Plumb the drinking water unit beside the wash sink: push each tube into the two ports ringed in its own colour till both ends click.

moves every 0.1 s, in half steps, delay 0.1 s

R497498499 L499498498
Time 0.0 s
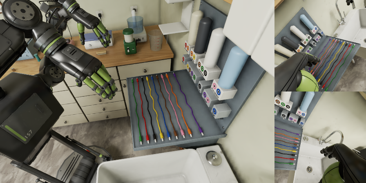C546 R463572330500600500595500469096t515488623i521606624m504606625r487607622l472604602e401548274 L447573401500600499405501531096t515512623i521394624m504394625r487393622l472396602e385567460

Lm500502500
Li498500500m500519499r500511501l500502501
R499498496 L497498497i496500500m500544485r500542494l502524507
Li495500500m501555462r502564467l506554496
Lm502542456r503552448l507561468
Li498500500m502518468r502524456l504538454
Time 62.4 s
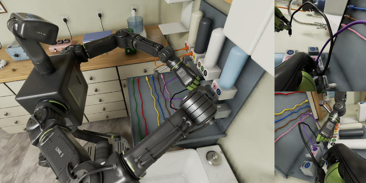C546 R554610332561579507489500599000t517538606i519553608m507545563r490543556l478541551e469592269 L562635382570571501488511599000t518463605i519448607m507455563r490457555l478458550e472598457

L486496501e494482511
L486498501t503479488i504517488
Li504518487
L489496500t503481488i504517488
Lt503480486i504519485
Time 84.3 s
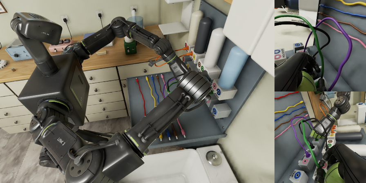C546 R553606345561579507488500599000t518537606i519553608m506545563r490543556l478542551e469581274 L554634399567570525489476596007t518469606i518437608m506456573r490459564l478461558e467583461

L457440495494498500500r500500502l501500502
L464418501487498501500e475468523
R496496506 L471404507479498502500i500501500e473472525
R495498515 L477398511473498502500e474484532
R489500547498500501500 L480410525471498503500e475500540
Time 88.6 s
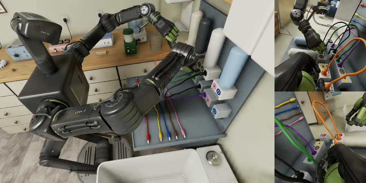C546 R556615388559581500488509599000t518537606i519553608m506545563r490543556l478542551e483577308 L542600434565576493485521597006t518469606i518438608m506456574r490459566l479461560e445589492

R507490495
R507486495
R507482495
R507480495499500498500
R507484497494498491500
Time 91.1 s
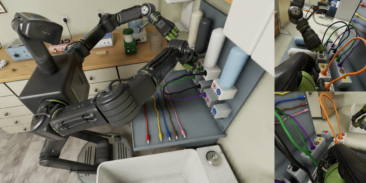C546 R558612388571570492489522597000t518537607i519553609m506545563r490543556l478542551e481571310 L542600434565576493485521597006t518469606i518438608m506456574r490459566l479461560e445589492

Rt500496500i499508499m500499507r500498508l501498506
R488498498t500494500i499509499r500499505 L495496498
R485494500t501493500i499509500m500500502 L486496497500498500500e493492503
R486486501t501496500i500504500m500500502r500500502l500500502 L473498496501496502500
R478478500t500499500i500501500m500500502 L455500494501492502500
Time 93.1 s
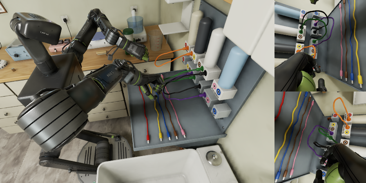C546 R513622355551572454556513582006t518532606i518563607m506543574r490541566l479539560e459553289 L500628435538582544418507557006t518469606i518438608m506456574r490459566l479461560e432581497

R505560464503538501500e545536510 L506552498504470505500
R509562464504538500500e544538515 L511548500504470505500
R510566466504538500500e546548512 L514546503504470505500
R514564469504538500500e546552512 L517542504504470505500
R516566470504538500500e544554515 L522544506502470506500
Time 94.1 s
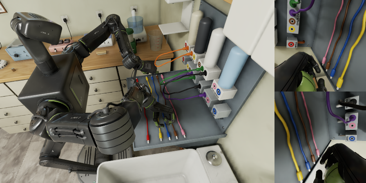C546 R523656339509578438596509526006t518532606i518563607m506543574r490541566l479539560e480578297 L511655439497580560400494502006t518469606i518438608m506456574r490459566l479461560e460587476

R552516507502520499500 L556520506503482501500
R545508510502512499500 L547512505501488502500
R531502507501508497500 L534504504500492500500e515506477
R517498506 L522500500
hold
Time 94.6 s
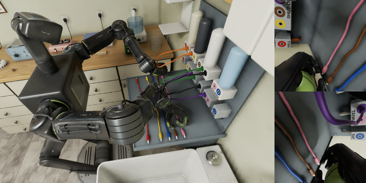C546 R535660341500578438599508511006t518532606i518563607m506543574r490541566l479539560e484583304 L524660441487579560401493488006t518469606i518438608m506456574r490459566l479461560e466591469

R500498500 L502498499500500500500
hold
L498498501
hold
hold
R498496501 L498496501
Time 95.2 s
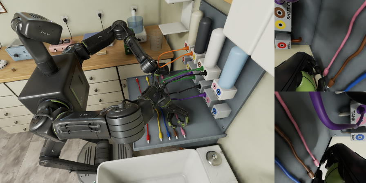C546 R535660341501578438599508511006t518532606i518563607m506543574r490541566l479539560e484583304 L525660441487579560401493488006t518469606i518438608m506456574r490459566l479461560e466591468

R499496503 L499496503
hold
L498498501
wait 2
R510510505502496499500 L509510494499500503500
R521522509501494497500 L518524491500502504500
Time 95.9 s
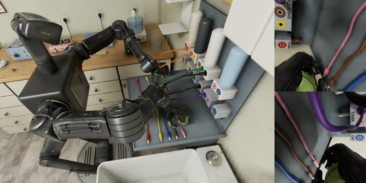C546 R535660341501579438599508512006t518532606i518563607m506543574r490541566l479539560e485584304 L525660442487579560401493488006t518469606i518438608m506456574r490459566l479461560e466592468

R520528507500494496500 L518528491
R515526505501494497500e510532503 L510526494501502502500
R505518502e507530495 L503518497
R499510498 L499512498
R496504500499500498500
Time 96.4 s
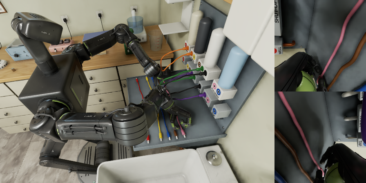C546 R540667343505579439598506516006t518532606i518563607m506543574r490541566l479539560e486590304 L528668440487578561401491490006t518469606i518438608m506456574r490459566l479461560e468596465

hold
R498498501 L498498501
hold
hold
hold
R497500499t500504500i500496500 Lt500495500i501505500
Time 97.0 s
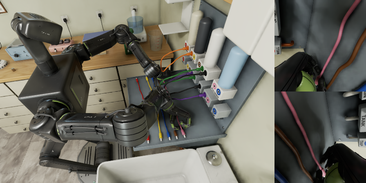C546 R540667343506579439599506516006t518532606i518563607m506543574r490541566l479539560e486590305 L528668440487578561401491490006t518468606i518438608m506456574r490459566l479461560e468596465

R497502499 L497500499
Rt500504500i501495500 L497502499i501505500
Ri501495500 Li500505500
R497502499t500502500 Lt500499500i500505500
Rt500497500i500496500 Lt500504500i500505500
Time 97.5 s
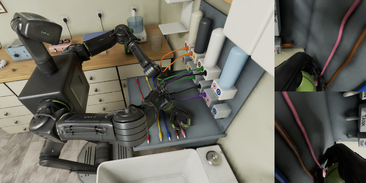C546 R540667343506579439599505516000t517536606i519556607m506543574r490541566l479539560e486590305 L528668440487578561401491490000t518464606i519445608m507456574r490459566l479461560e468596465

Ri500496500 L496502501i501505500
Ri500496500 Li501505499
Ri500496500 Li501505499
Ri500496500 Li500502499
Ri500496499 Lt501492497i501506496m500500499r500500499l500500499
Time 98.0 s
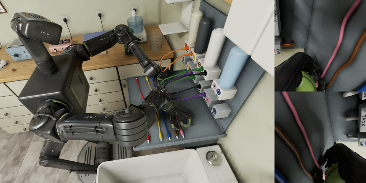C546 R540667343506579439599505516000t517533606i519552608m506543574r490541566l479539560e486590305 L528668440487578561401491490000t518468606i519450608m507456574r490459566l479461560e468596465

Ri500496499 Lt501485493i502512492m500500497r500500497l500500497
Rt501504499 Lt502480489i504516488
Rt501511495i502491494m500500498r500500498l500500498 Lt502481489i504517487m500500497r500500497
Rt502518490i503485489m500500497r500500497l501500497 Lt502480489m500500497r500500497l501499498
R497500499t502520488i504483487m500500497 Lm500500497l501499498
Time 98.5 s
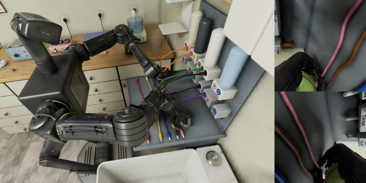C546 R540667343506579439599505516000t518535606i519551607m506543573r490541564l479539558e486590305 L528668440487578561401491490000t518465606i519449608m507456570r490459562l479460556e468596465

Rm500500497r500500497l501501497 L498500501t502480488i504518486m500500497r500500497l501499498
R498498501m500500497r500500497 L498498501m500500497r500500497l500500498
Rm500500497l500500498 Lm500500497l500500498
Ri504482486m500500497r500500497l500500498 Lm500500497r500499497l500500498
Rt502520488m500500497l500500498 Lm500500497l500499498
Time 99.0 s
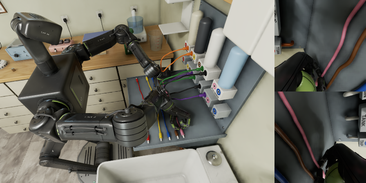C546 R540667343505579439599506516000t518535606i519551608m507543568r490540560l479539555e486590305 L528668440487578561401491490000t518465606i519449608m507456565r491459558l479460553e468596465

Rm500500497r500501497l500501498 Lm500499498
Rm500500497l500501498 Lm500499498r499499499
Rr500501498 L498500501l500499499
Rm500501498r500501498l500501499 Lr499499499
Rl500501499 Lr500499499
Rm500501499r500501499 L498502501
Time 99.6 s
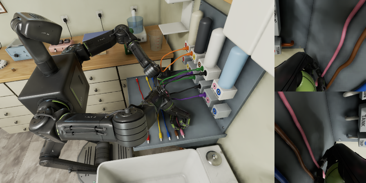C546 R540667343506579439599506516000t518535606i519551608m507544564r490542557l478541552e486590305 L528668440487578561401491490000t518465607i519449608m507455562r490458556l478458551e468596465

Rm500501499r499501499
hold
Rt502516491i503485489r500501499
Rt501512494i502488492m500500499r500501499l500501499
hold
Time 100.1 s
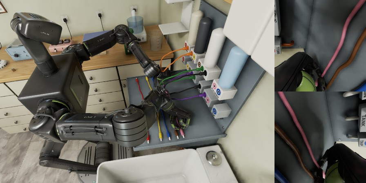C546 R540667343506579439599506516000t518535606i519551608m507545563r490543556l478542551e486590305 L528668440487578561401491490000t518465606i519449608m507455562r490457556l478458551e468596465

Rt502513493i503487491
Rt502515492i503485490l501500500
Rt502517490i503484488m500500501r500500501 L498500501
R497490499t502514492i503487490 L498492501
R497480499t501510495i502490494r500501500 L498482501
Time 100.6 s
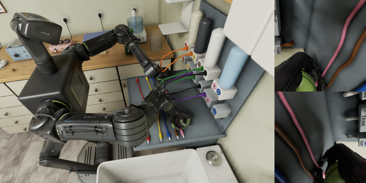C546 R540667343505579439599506516000t518535607i519551608m507545562r490543555l478542550e486590305 L528668440487578561401491490000t518465607i519449608m507455562r490457556l478458551e468596465

R495460498i502490493 L494460500i504518486
R490442495r500500499 L488442498t502485492i503514490e493468503
R472442494502492499500r500499500 L471442497500510500500t502486493i503513491e481460518
R451456491503480497500 L453454495500524500500t502484491i503515489
R444468494504472494500t501511495 L448468495499532498500t502482489i504516487
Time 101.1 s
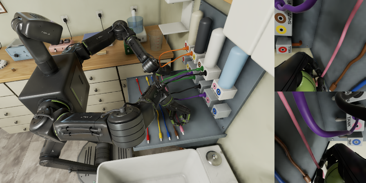C546 R536656342509579440598505521000t518535607i519551608m507545563r490543555l478542550e482582298 L525657439491578561400492496000t517465607i519449608m507455562r490457556l478458551e464588470

R445478496504468494500t501513493i502488491e472480446 L451476491497534499500t502481488i504518486
R450482498503464497500t502515492i503486490e470480452 L461478488498536501500t502480487i504519485
R456482502501464497500t502517490i503484488e472490451 L470474484498538501500t503480487
R462478506502464499500e471492453 L476464477498538501500
R469472508500462500500 L480448471499536498500
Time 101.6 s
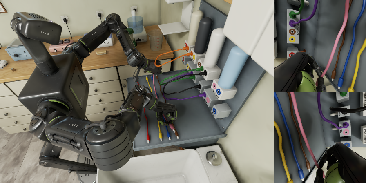C546 R523649342532580449585500553000t518535607i519551608m507545563r490543556l478542550e474578284 L515648435515579559406493533000t518465607i519450608m507455562r490457556l478458551e454583481

R473470508500462500500 L482438466499534498500t502482490i504516488
R476470510500462500500t501512494i502488492m500500499r500501499 L482430464497532499500t501487493i502512491m500499499r500499499
R478472509500462500500t501510495i502490493 L482426466497532499500t501489495i502510493e469468510
R478472511501462502500 L483426468500532500500
R480472510501462502500r499500500 L485426467500530500500m500500501
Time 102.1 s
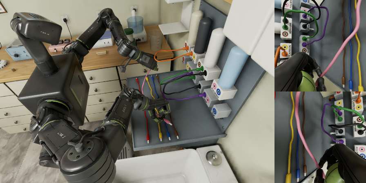C546 R518642345547580461563501578000t518535607i519551608m507545562r490544555l478542550e465577272 L512631426532579552419495558000t517465607i519449609m507454562r490457555l478458551e446575485

R485472510502464499500m500500501e466496468 L486428469497532499500r500500501
R487476511502464499500 L486434475497534499500
R489480511500462500500 L488438481497534499500
R497486510502462499500e480522471 L495450487499534498500
R510490509506464500500t501511495i502489493e488530475 L503462492499536498500
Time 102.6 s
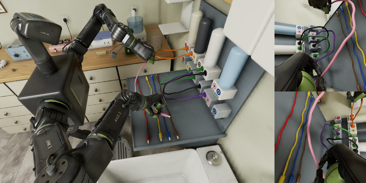C546 R515636349557580480532501595000t517535607i519551608m507545563r489543555l478542550e457578264 L509613419547580538440497580000t517465607i519449609m507454563r490457556l478458551e439573489

R527494509513466499500t501511494e493528483 L520470492498536501500
R542496509516466498500t501510495i502490493e501534487 L535476491498534501500t501489494i502511492
R554498507520470496500t501512494i502488492e510540492 L545480489499532498500t502487492i503513490
R562496504523474498500t501511494i502489492e518550497 L551482487499530498500t502484491i503515489
R571496504527478498500t501510495i502490493e526570501 L559486485499526498500t502486492i503513490
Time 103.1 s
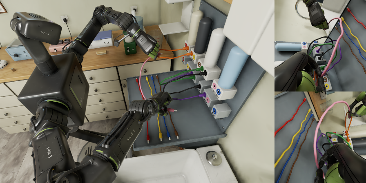C546 R526635352559580510502487599000t518535607i519551608m507545563r489543555l478542550e459588261 L519606416557579520468499595000t517465607i519450609m507454563r490457556l478458551e442576489

R579498510532482498500 L569488484499524498500t502485491i503514489
R579500514530486501500t501511494i502489492 L574490486499520498500t502486492i503513490
R572500519529492502500t501510495i502490493 L575496494500514500500t502485491i504514489
R560498521526496501500 L566498504500508500500t502483490i504516488e540514465
R548498518520498503500t501511494i502489492 L553498509499504498500t502484491i504515489e529508471
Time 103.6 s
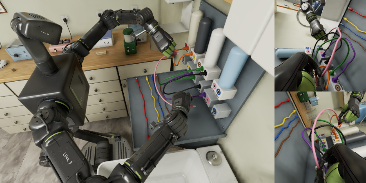C546 R547636357555574539491460591000t518535607i520551608m507545563r489543555l478542550e469608267 L539605412560579509486500599000t517465607i519449609m507454563r490457556l478458551e454581480

R533498513515498500500t501510495i502490493 L538498509499502498500t502483490i504516488e523506476
R519498510509498501500 L524498508t502487493i503512491m500500499r499500499
R509500507504500500500e510524515 L512500504t501490494i502511492
Re506516509
L501500502m500500501
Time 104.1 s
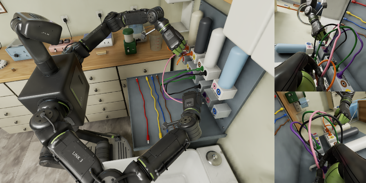C546 R554636360553571547490450586000t517535607i519551608m507545563r489543555l478542550e472615272 L547605414561579508487500599000t518465607i520449609m507454562r490457555l478458551e458582476

hold
hold
hold
hold
R499496503
hold
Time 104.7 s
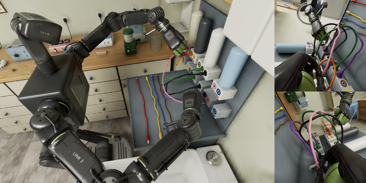C546 R554635360553571547490450586000t517535607i519551608m507545563r489543555l478542550e472615272 L547605414561579508487500599000t518465607i520449609m507454563r489457555l478458551e458582476

hold
hold
R502494506
R506488510
R509488512
R510492509
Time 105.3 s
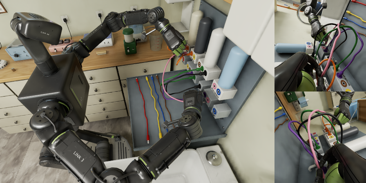C546 R555634362553571547490450586000t517535607i519551608m507545563r489543555l478542550e474614274 L547605414561579508487500599000t518465607i520449609m507454563r489457555l478458551e458582476

R504494505
hold
hold
L496498501
hold
hold
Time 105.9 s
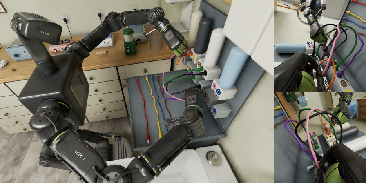C546 R556634363553571547490450586000t517535607i519551608m507545563r489543555l478542550e474614274 L547605414561579508487500599000t518465607i520449609m507454563r489457555l478458551e458582476

R503496503
R508496503
R514496503
R515498500
R512500497502502493500
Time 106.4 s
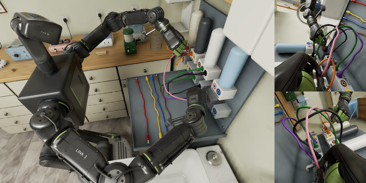C546 R559634363553570547490450586000t518535607i519551608m507545563r489543555l478542550e476614277 L547605414561579508487500599000t518465607i520449609m507454563r489457555l478458551e458582476

R512504493500506485500t501511494i502489492
R516508492502510482500t501513493i503488491
R521508494502510484500t501515492i503486490
R531506496500506489500t502517491i503484489
R535504501t502518490i504483488
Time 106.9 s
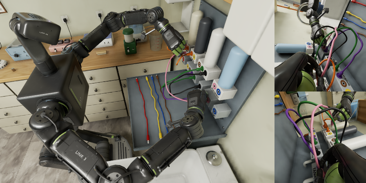C546 R561635362563563545489451586000t518535605i520551607m507545563r489543555l478542550e475619276 L547605414561579508487500599000t518465607i520449609m507454563r489457555l478458551e458582476

R541500501501504497500t502520489i504482487
R546500501t502520490
R539504500
R534504499i504482489
R523502499t502519491
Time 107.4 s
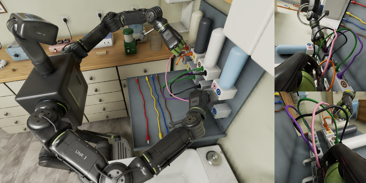C546 R563635362564563545489450586000t518535604i520551606m507545563r489543555l478542550e476620279 L545604413561579508487500599000t518465607i520449609m507454563r489457555l478458551e458582476

R510500498
R496498500
R487498499i504481488
R485498500t502520489i504481487
Ri504481486
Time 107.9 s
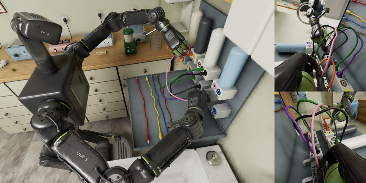C546 R562635362565562544490450586000t518535607i519551608m507545563r489543555l478542550e474619275 L548605414561579508487500599000t518465607i520449609m507454563r489457555l478458551e458582476

hold
Rt503520487
Ri505481484
Rl500500501
Rt502516490i503486488m500500502r500499502
R492498501t501506496i501499496m500497504r501497505l501498505
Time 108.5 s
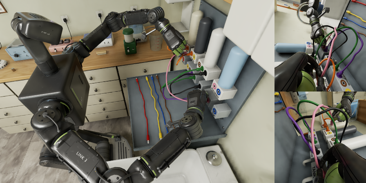C546 R561635361565563544490450586000t517535607i519551609m507545564r490543556l478542551e474619274 L547605414561579508487500599000t518465607i520449609m507454563r489457555l478458551e457582476

R490498502t500498499i499509499m500499509r501498505l501498505
R488498503t500496499i498511499m500500506r500498508l501498507
R482494503t500495501i498511500m500500506
R477486501i499505501l500499503
R468476491i500501500m500500502r500500502 L500498494
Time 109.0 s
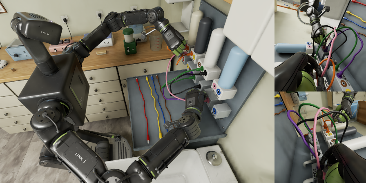C546 R558634361564563544489450586007t517532606i518564608m507543573r490540565l479540559e472618273 L547605414561579508487500599000t518465607i520449609m507454563r489457555l478458551e457582476

R463472476i500498500m499501502 L502500482
R467474459493502498500t500501500l500500501 L502500450497502499500
R478478449484504498500i500499500m500500501 L503502415496502500500
R487484441478506498500 L506502395495500498500e533488437
R490488437471508498500 L507504392495500498500e531486432
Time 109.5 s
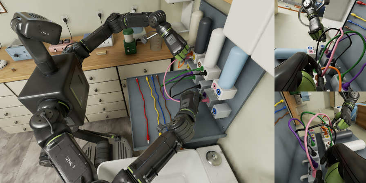C546 R552628350567566535491460591006t517532607i518562608m506543574r490540566l478539560e465610263 L549606397561579506487502599000t518465607i520449609m507454563r489457555l478458551e463580467

R491490435471508497500 L507502392493502498500e532492427
R491490435471508497500 L508504394493502498500e532498423
R494494425473508498500 L511506397493500498500t501488494i502511492e532504417
R497496415473506498500 L512506394493502498500t501485492i502513490e526508414
R499500410476506499500 L509508402t501481490i503514488
